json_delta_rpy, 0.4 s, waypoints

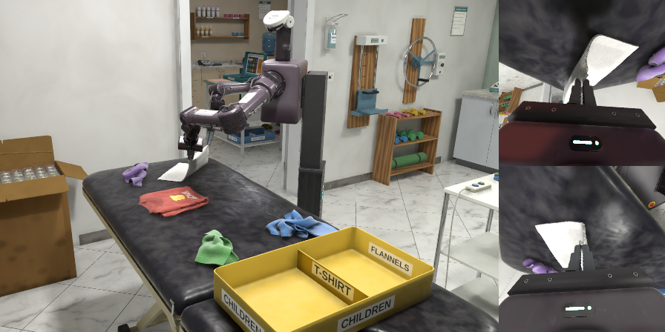R 442 -67 964, 12 35 -93, -99 7 -10, 4. L 440 183 962, 24 -55 -80, 96 27 10, 4. Base. Camera -320 2077 1576, 23 -92 -31, -97 -25 2

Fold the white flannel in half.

{"right": {"position": {"x": 55.3, "y": 2.3, "z": -7.8}, "rotation": {"roll": -0.3, "pitch": -1.2, "yaw": -0.6}, "grip": 0.05}, "left": {"position": {"x": 55.3, "y": 5.4, "z": -8.1}, "rotation": {"roll": 0.3, "pitch": -1.2, "yaw": 0.6}, "grip": 0.00}}
